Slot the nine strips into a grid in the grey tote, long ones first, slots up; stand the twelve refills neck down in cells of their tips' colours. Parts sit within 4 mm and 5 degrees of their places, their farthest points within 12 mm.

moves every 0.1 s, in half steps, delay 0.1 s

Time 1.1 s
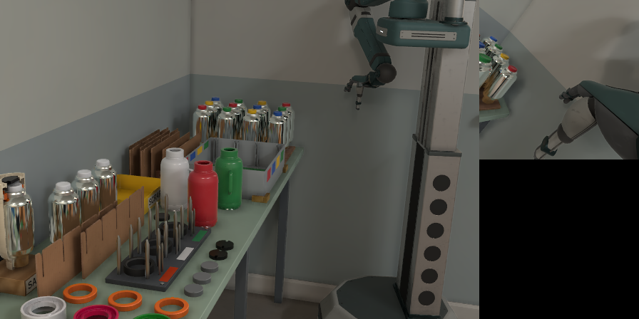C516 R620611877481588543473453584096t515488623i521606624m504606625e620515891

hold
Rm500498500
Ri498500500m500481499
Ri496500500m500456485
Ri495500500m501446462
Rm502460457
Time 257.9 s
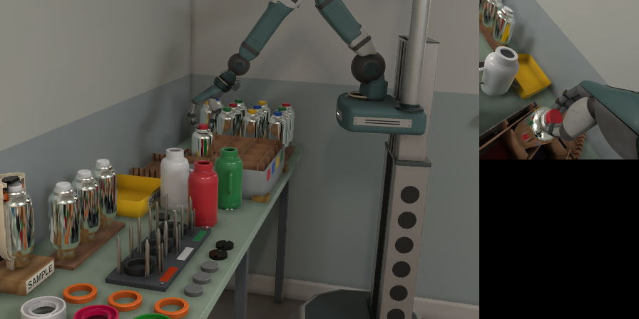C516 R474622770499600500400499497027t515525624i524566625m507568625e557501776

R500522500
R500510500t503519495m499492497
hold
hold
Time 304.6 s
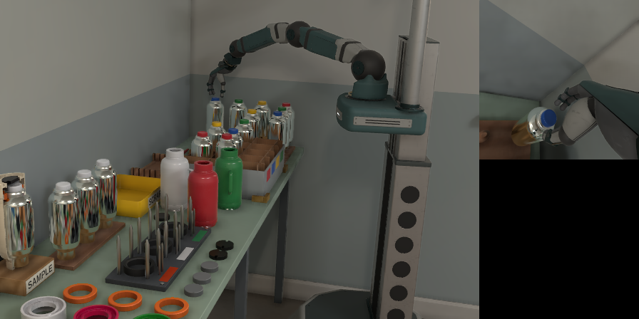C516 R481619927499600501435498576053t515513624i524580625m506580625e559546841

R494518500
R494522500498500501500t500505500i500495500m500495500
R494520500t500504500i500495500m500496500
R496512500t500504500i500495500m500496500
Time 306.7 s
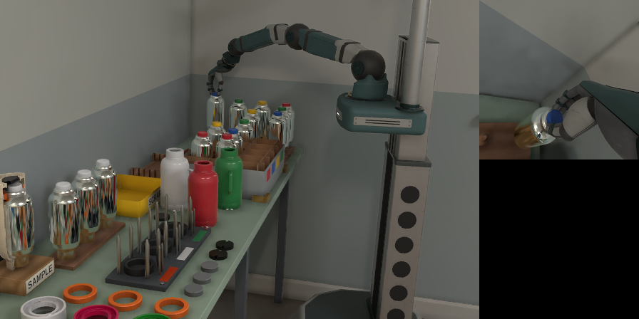C516 R479614927499600501435499576027t515525624i523566625m506568625e558547841

R500400496
R501396485499498498500
R500396472
R500404455500496500500
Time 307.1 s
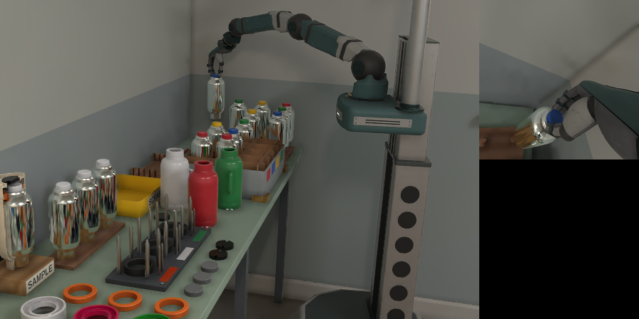C516 R479592924499600501434499575027t515525624i523566625m506568625e560536838

R500414438500494500500
R500430421500492500500
R498446409500490500500
R498464398499488498500
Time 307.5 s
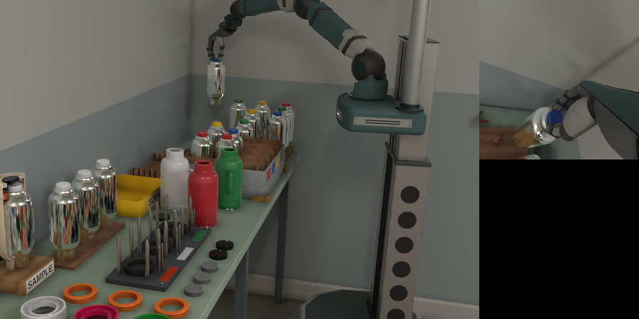C516 R479577907499600501430498571027t515525624i523566625m506568625e565515826

R499480394499488498500
R500492391497488499500
R497496390497488499500
R497498390500486500500
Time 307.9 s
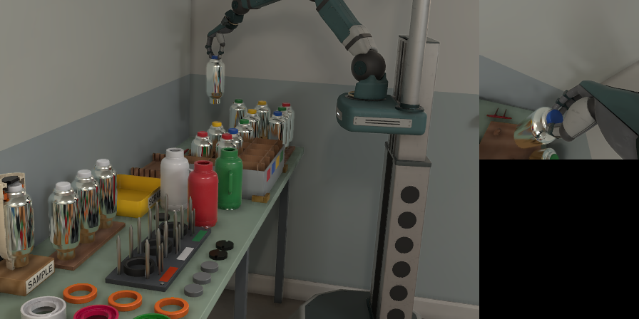C516 R479574884499600501423499564027t515525624i523566625m506568625e570501813

R497500390500484500500
R497500390499484498500
R497498390497484499500
R497498390498484501500
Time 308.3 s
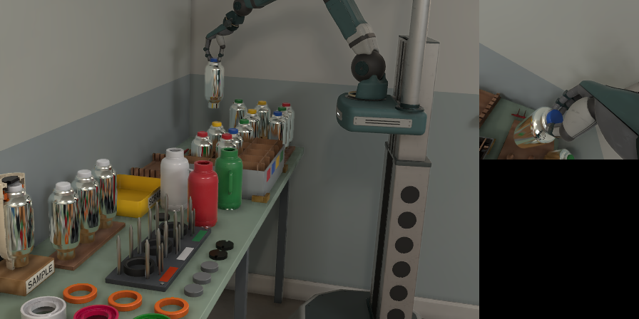C516 R479574860499600501416499555027t515525624i523566625m506568625e576493802

R497498390498484501500
R497498390499482498500
R497500390499480498500
R496500388500480500500
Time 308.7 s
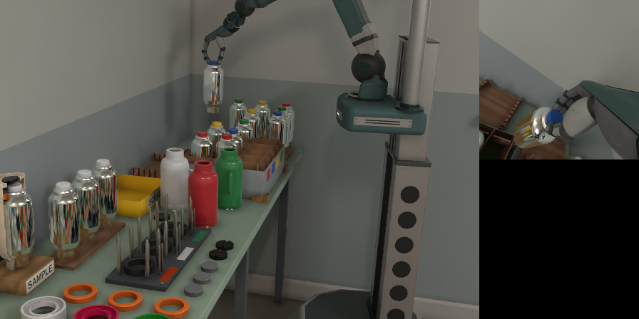C516 R479574837499600501409499542027t515525624i523566625m506568625e581488792

R498498387498480501500
R498498387497480499500
R496500388497480499500
R496500388498478501500
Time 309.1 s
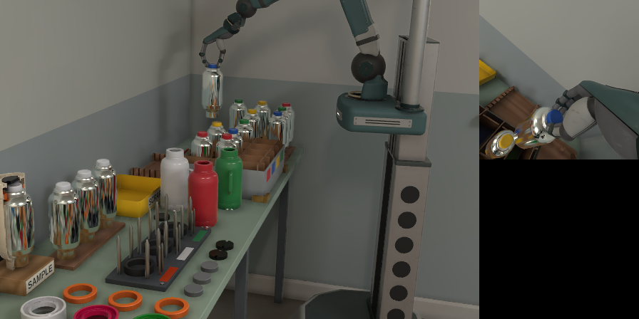C516 R479574813499600500404499528027t515525624i523566625m506568625e586486786

R496502388500478500500t500518495
R499524400499480498500
R498546420498484501500
R497566452498492501500
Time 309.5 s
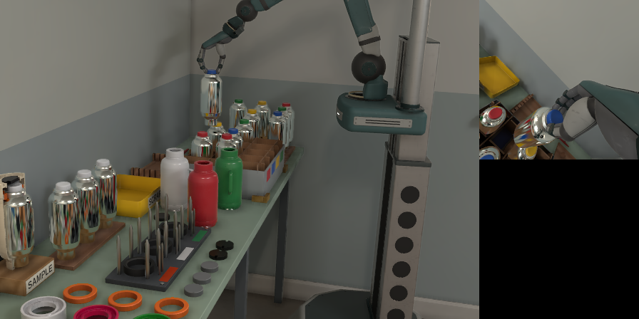C516 R479579793499600500401499514027t514525624i523566625m506568625e586486782

R499572479
R499558492
R501540497
R502520499
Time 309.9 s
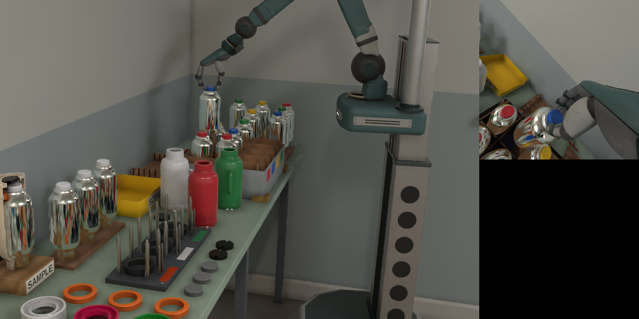C516 R479592790499600500401499513027t514525624i523566625m506568625e580488782

hold
hold
hold
hold
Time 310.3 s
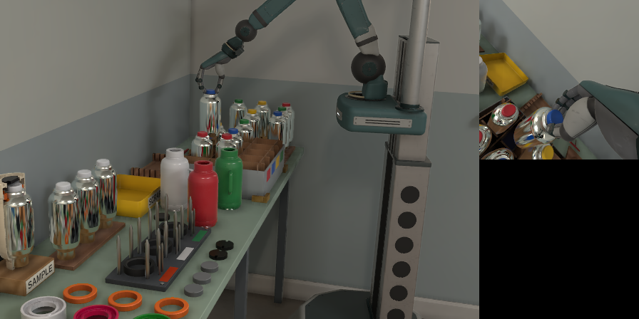C516 R479592790499600499401499513027t514525624i523566625m506568625e579488782

hold
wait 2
R500512500
R500526500500498500500
R499538498
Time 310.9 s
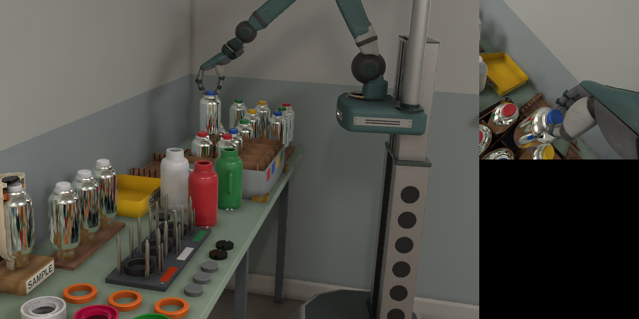C516 R479595790499600500401499512027t514525624i523566625m506568625e578489782

R499546498
R502548499
R502548499
R500546500
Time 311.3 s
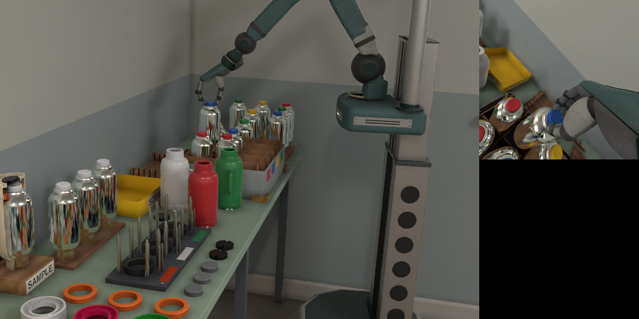C516 R479606790499600500401499512027t514525624i523566625m506568625e571492783

R500544500
R500550500
R501558502
R501558502
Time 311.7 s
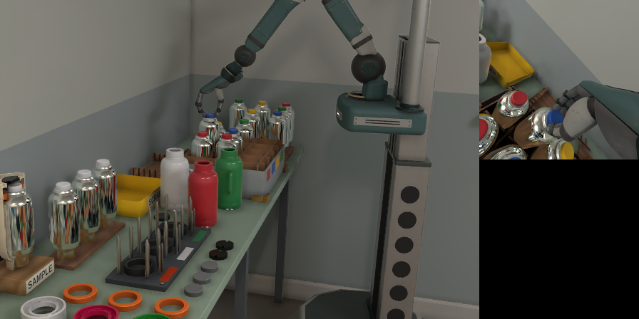C516 R479617790499600500401499512027t514525624i523566625m506568625e564497784

R501550502
R502536499t502518495i499490498
R502524499
hold
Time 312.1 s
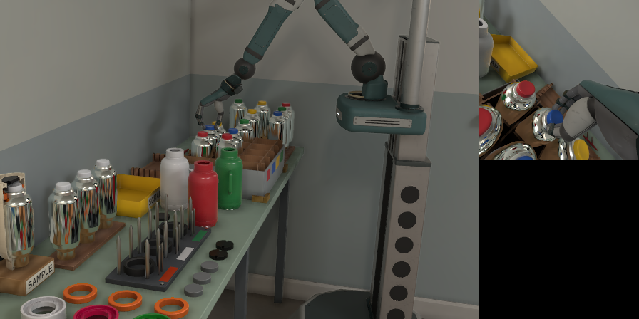C516 R479626790499600500401499512027t514525624i524566626m506568625e558501784

R501502502500500500500
hold
R500502500
Rt502514497i499493498m500493498
Rt501505499i500498499m500498499
R500500500t500499500i500501500m500501500
R500498500t500497500i500503500m500503500
R500494500t500495500i500505500m500505500
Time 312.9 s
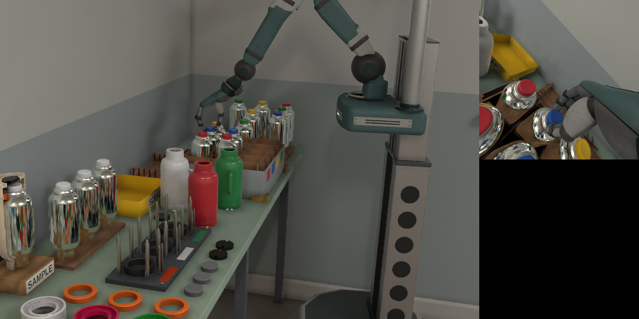C516 R479626790499600500401499512031t514523624i524567626m506570625e558501784

R500486500t501488500i500515500m500513500
R501474502t501491500i500512500m500509500
R502456512500502500500m501505500
R505444530500506500500t500499500
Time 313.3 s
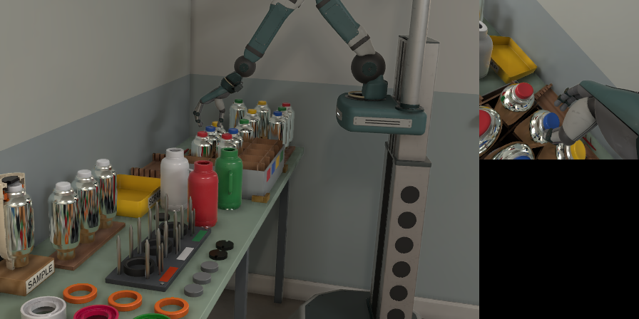C516 R479620791499600500401499513052t515513624i524580626m506580625e562498784

R512458562500514500500
R519480591500520500500
R520496604500522500500
R522500609500522500500
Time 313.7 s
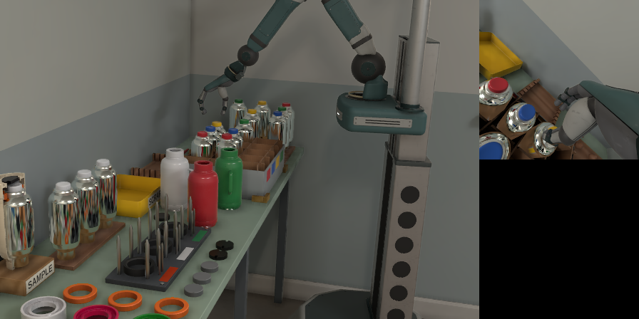C516 R483614808499600500403499526053t515513624i524581626m507580625e568495789

R524500610500524500500
R523500611500522500500
R523500611502522499500
R523500611502522499500
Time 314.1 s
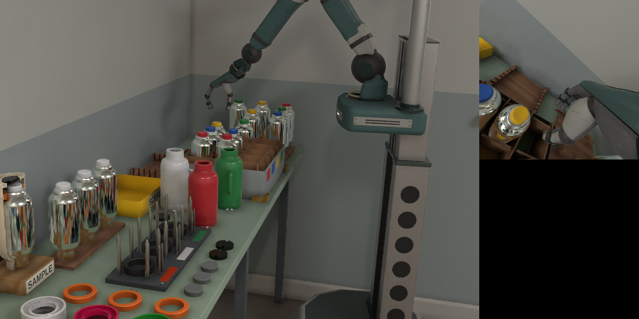C516 R487614831499600500409499542053t515513624i524581626m507580625e569496798

R524500610500522500500
R524498610502520499500
R524498610503520501500
R524500610501520502500
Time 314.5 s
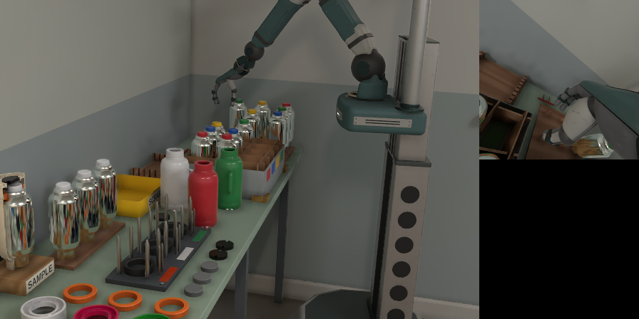C516 R492614854499600500417499556053t515513624i524581626m507580625e569499807

R524500610500520500500i500499500
R524500610502518499500
R524500610502518499500
R526500608500518500500
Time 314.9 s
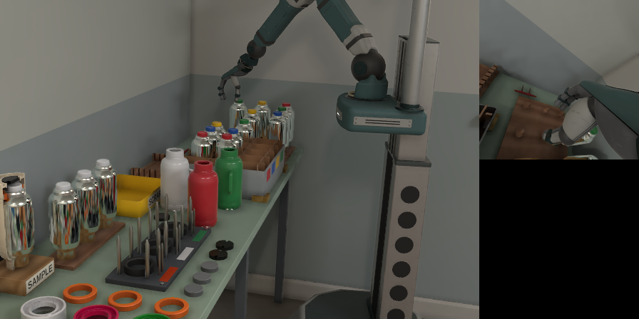C516 R496614878499600500426499568052t515513624i524580626m507580625e570504817

R526500608502516499500
R524500609503514501500
R523500607503514501500
R524502604500514500500
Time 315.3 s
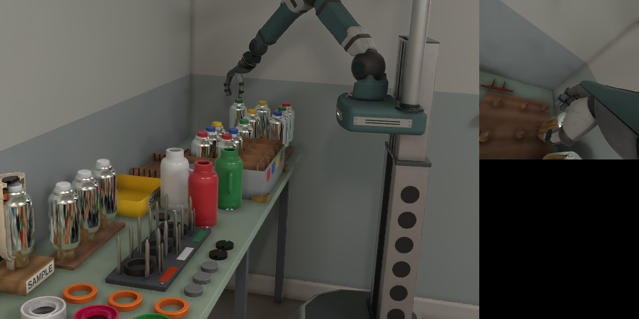C516 R501614901499600501435499576052t515513624i524580626m507580625e570511827

R522512592500512500500
R518522577503510501500
R514524555503506501500
R508520533500504500500
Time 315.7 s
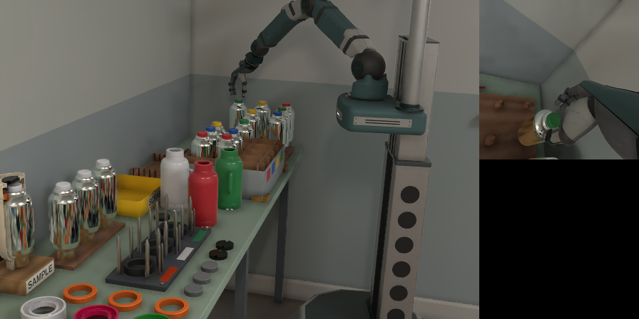C516 R505618918499600501441499581052t515513624i524580626m507580625e570520836

R506510515
R503504503
hold
hold
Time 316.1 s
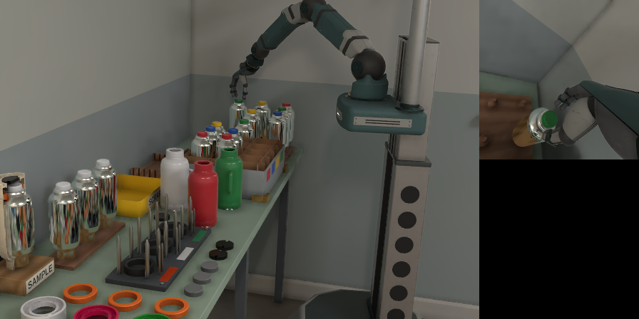C516 R505620920500600501442499581052t515513624i524580626m507580625e570522837

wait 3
R498508501t500505500i500495500m500495500
R497518503501500502500
R495522504t500505500i500494500m500495500
R496520501t500504500i500494500m500495500
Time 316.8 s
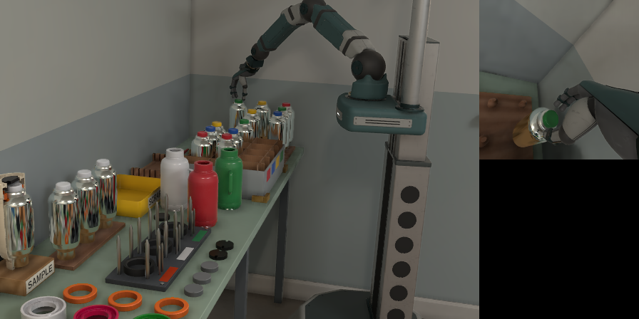C516 R505622920499600501442498581044t515517624i524576626m507576625e569524838

Rt500504500i500494500m500495500
R500504500t500504500i500494500m500495500
Rt500504500i500494500m500495500
R500500500t500504500i500494500m500495500
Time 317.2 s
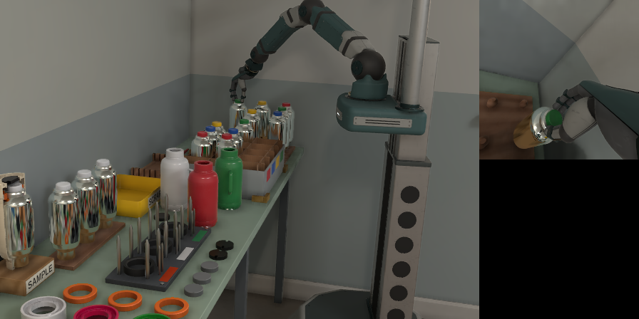C516 R504624921499600501442498581033t515522624i524568626m507570625e569525838

Rt500499500i500499500m500495500
Rt500503499i499497499m500499500
Rt501511498i499494499m500497499
Rt502518496i499491498m500495498
Rm499494497
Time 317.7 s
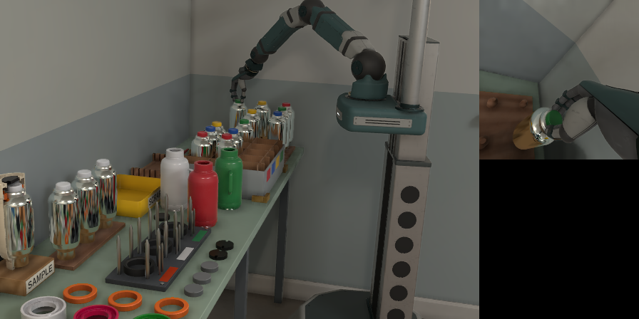C516 R504624921499600501442498581028t515523624i524565626m507567625e569525838

Rt501518496i498490497m499492497
hold
hold
R500486500t502518495i499490497
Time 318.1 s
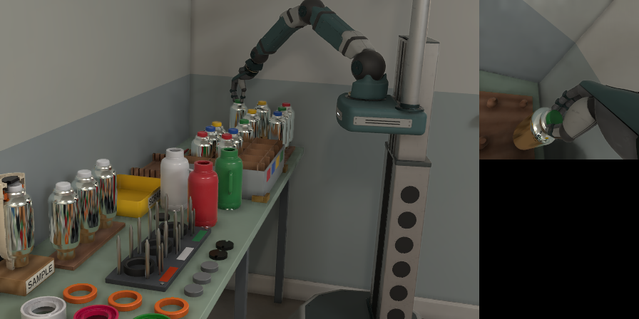C516 R504624921499600501442498581027t515524624i524565626m506567625e569525838

R500470500t502519495m500492497
R502450499i499489497
R501434497m500491497
R500416494
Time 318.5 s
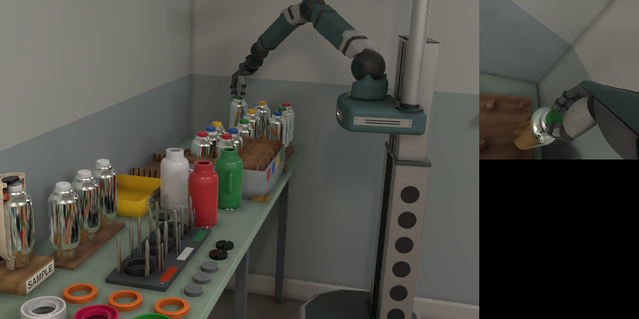C516 R505616920499600501442498581027t515524624i525564626m506567625e571520836

R497404486500498500500
R495406463500494500500
R490418440500492500500
R486444418500490500500
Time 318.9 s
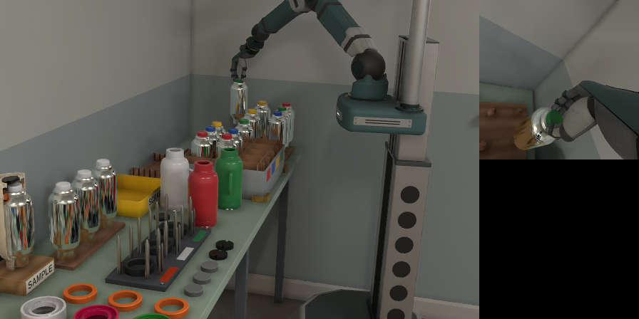C516 R504597915499600502439498580027t515524624i525564626m506567625e574508827

R482468402500488500500
R482486396499486498500
R481496392499484498500
R480500390497484499500
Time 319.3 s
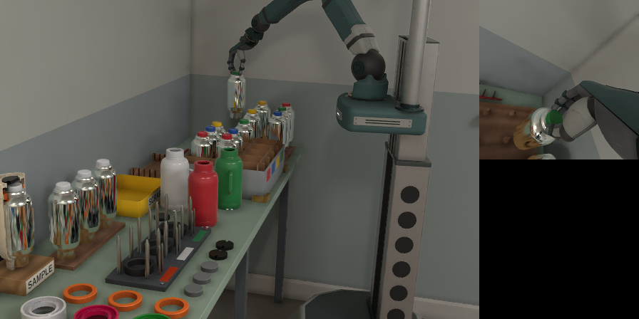C516 R500590894499600502432498573027t515524624i525564626m506567625e577498814

R478500391498484501500
R479500393500484500500
R481500392497482499500
R478500391497482499500
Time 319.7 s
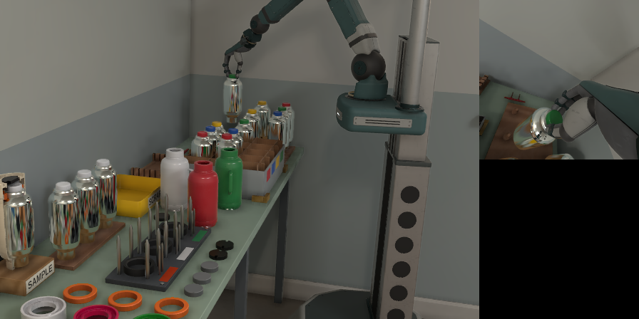C516 R497590870498600502423498564027t515524624i525564626m506567625e580492804

R479502393500482500500
R480502394500480500500
R480502396499480498500
R481504405498482501500
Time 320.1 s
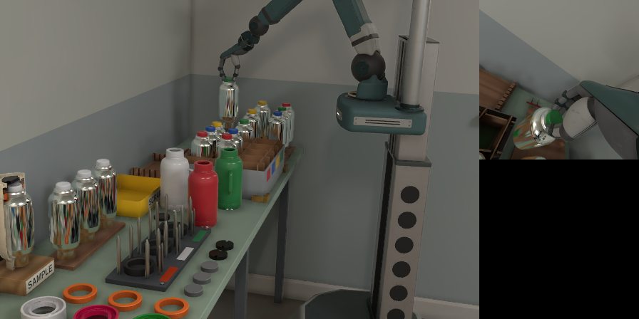C516 R493591847499600502415498552027t515524624i525564626m506567625e582489796

R484506418498486501500
R488510440498488501500
R492510460500492500500
R495506481
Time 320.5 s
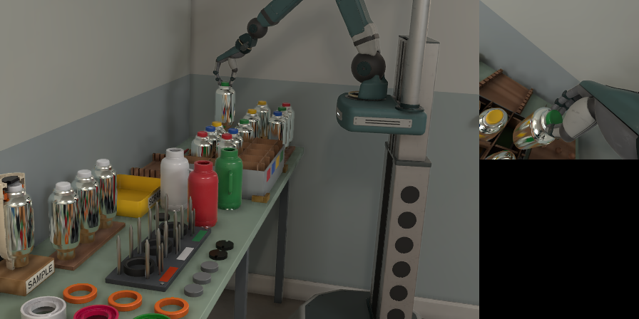C516 R490593832498600501410498543027t515524624i525564626m506567625e583488792

hold
hold
hold
hold
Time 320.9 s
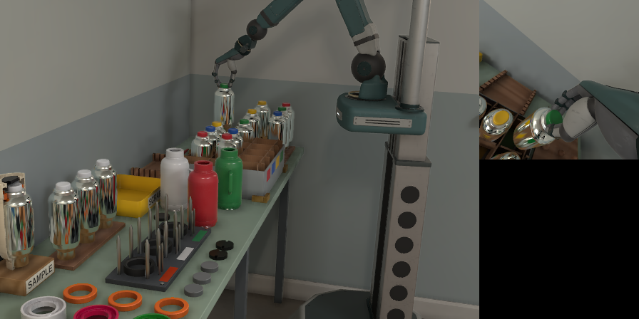C516 R490593831498600501409498542027t515524624i525564626m506567625e582488792

hold
hold
hold
R499510498
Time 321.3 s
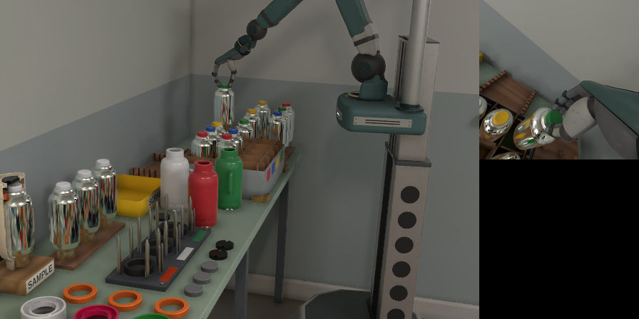C516 R490593831498600501409498542027t515524624i525564626m506567625e582488792

R497524499
R497538499
R497546499
R497548499500498500500t503519495i497489496
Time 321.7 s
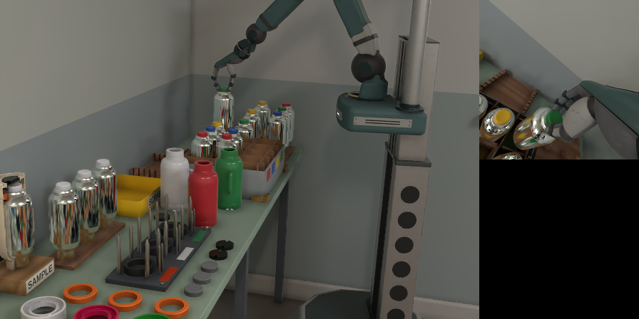C516 R489599830498600501409498542027t515524624i525564626m506567625e578490794

R497546499
R499542498500500500500
R500542500
R501550502
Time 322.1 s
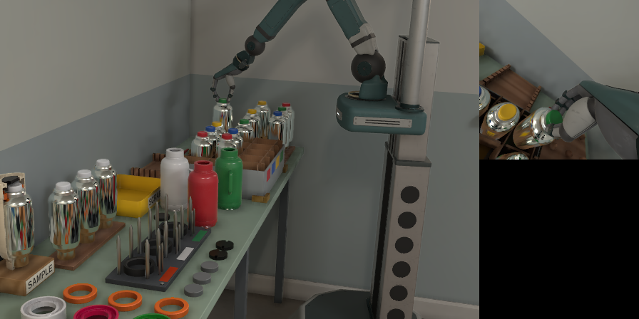C516 R489609830498600501409498542027t516524624i524564625m506566625e572494796

R501560502
R501558502
R500548500
R500534500
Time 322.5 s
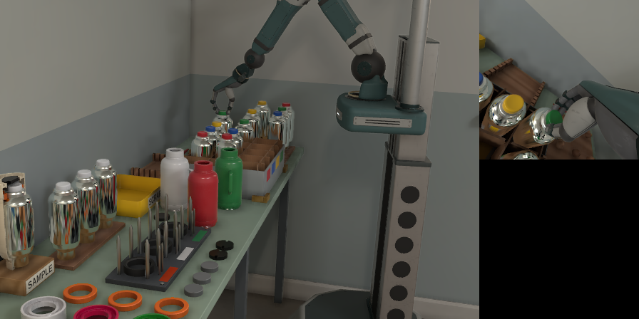C516 R489622831499600501409498542027t516524624i524564625m506566625e565499800

R500522500
R500510500
hold
hold
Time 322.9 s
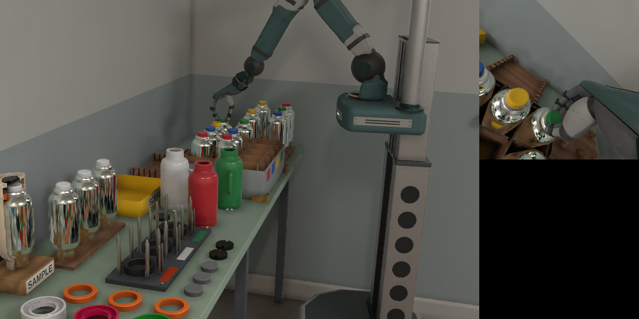C516 R489626830498600501409498542027t516524624i524564625m506566625e563501801

Rt500510498i499494499m500496499
R501498502t501500500i500499500m500499500
R501496502t500498500i500502500m500502500
R500494500t500496500i500504500m500504500
R500486500t500491500i500514500m500511500
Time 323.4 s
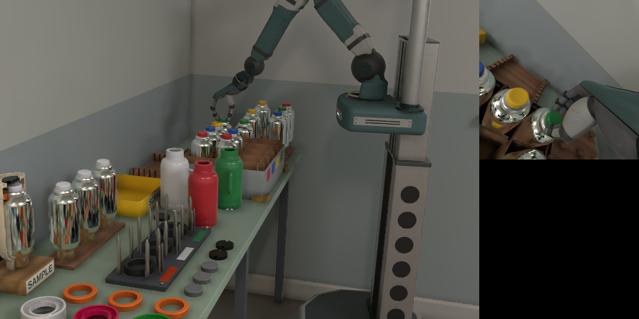C516 R489625831499600501409498542031t516521624i524566626m506568625e563501801

R503476501t500490500i500514500m500512500
R505458509500502500500t500495500
R510446522500506500500
R525458550500512500500
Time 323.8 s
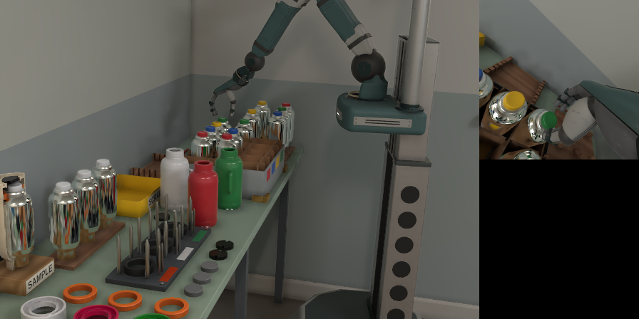C516 R490618832498600501410498543053t516513625i524580626m506580625e569496799

R540478577500518500500
R547492591500522500500i500499500
R548498595500522500500
R549500597500522500500
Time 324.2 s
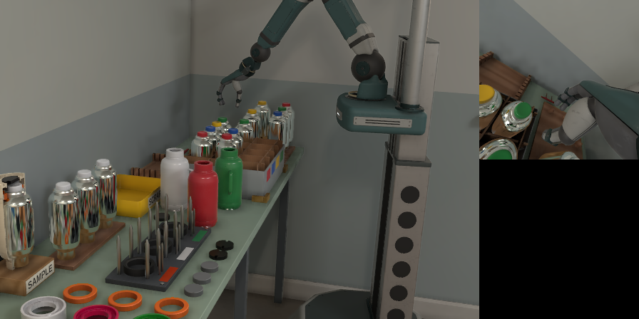C516 R498614848498600501417498555053t516513624i524580626m506580625e574495804

R550500599500522500500
R552500598500522500500
R551500596500520500500
R551500596502520499500
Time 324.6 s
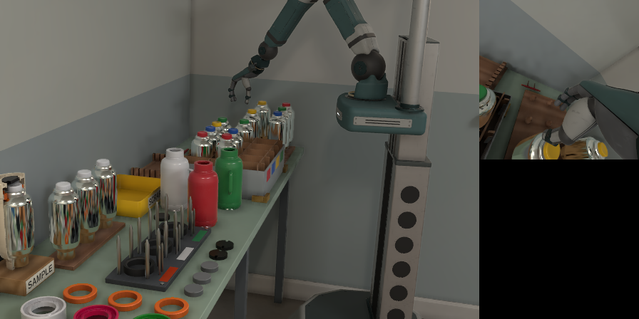C516 R508614869498600501427498568052t516513624i524580626m506580625e577497812

R552498598502520499500
R551500596500520500500
R551500596500518500500
R551502596502518499500
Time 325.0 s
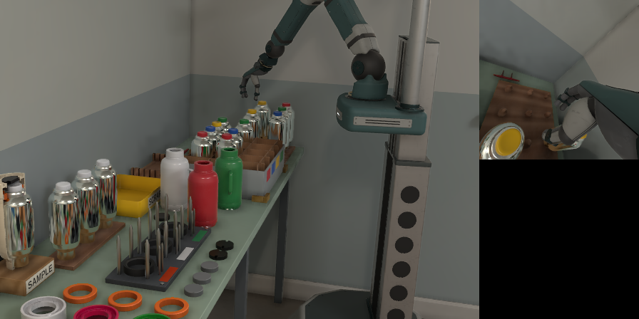C516 R519614889499600501438499579052t516513624i524580626m506580625e580500821

R550504592500516500500
R545512579500514500500
R538520567502512499500
R526522548502508499500
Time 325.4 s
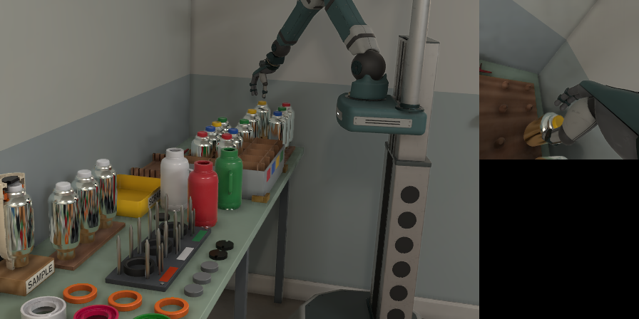C516 R528616908499600501448499585052t516513624i524580626m506580625e581506829

R517520528
R509512512500502500500
hold
hold
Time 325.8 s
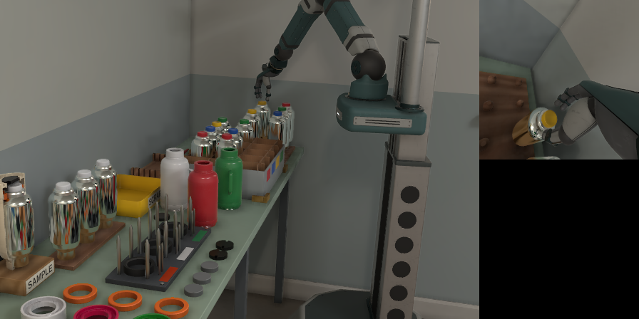C516 R531619913500600501451499587052t516513624i524580626m506580625e581509832

hold
hold
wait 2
R496508501t500505500i500494500m500495500
R495518504
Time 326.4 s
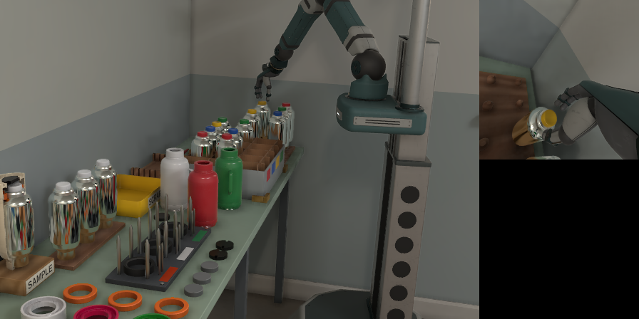C516 R531620913499600501451499587050t516514625i524579626m506579625e581509833

R495522504503500501500t499505500i500494500m500495500
R495520504t499504500i500493500m500495500
R496512501500500500500t500504500i500493500m500495500
Rt500504500i500493500m500495500
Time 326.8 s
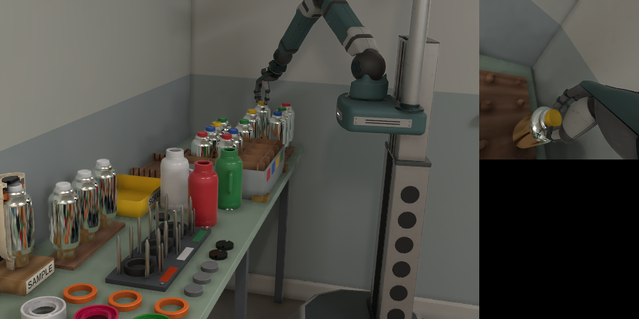C516 R530624914499600502451498587036t515520625i524569626m506572625e580512834

Rt500505500i500493500m500495500
Rt500505500i500493500m500495500
Rt500500499i500498499m500495500
Rm500495500
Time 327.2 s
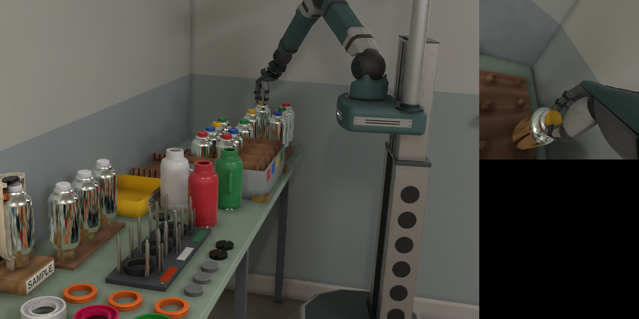C516 R530624914499600502451498587029t515521625i525565626m506567626e580512834

Rt501508499i499494499m500499499
Rt501516497i499491498m500497498
Rt501518497i499491498m500496498
Ri498491497m500495498
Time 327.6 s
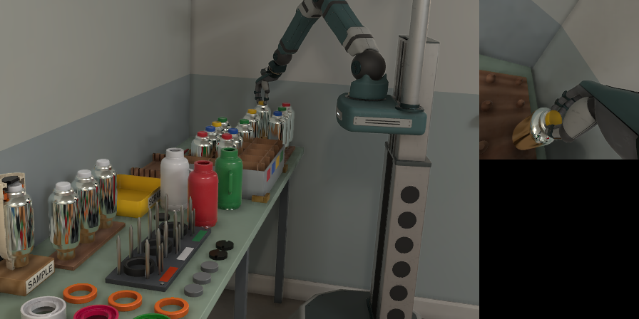C516 R530624914499600502451498587027t514523624i525564626m506566625e580512834

Ri498490497
Rt503516497m500494498
R500498500t503516496
R500488500t503517496
